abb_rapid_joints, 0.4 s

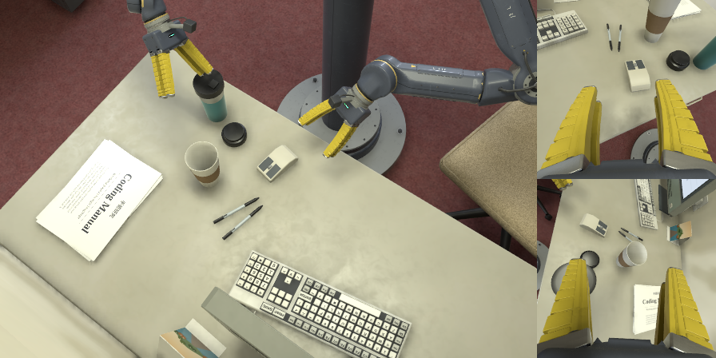R joints 28 61 -35 127 -129 64 -51, 525 -244 253, 47 57 -68, 88 -25 40, 110. L joints 37 45 -79 127 20 -61 -99, 482 78 109, 62 -50 -61, -53 -83 14, 86. Camera 1185 344 1518, -36 -22 -91, -38 92 -7
T_ROB_R: MoveAbsJ [28.3,61.4,-35.2,126.8,-128.5,63.6,-51.1], vmax, fine, tool0;
T_ROB_R: g_MoveTo 110.1;
T_ROB_L: MoveAbsJ [36.8,45.1,-78.9,127.4,20.3,-60.7,-99.1], vmax, fine, tool0;
T_ROB_L: g_MoveTo 86.4;

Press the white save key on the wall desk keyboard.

T_ROB_R: MoveAbsJ [28.2,61.5,-35.2,126.7,-128.4,63.5,-51.2], vmax, fine, tool0;
T_ROB_L: MoveAbsJ [37.7,30.2,-79.6,123.1,31.6,-89.2,-92.2], vmax, fine, tool0;
T_ROB_L: g_MoveTo 86.1;
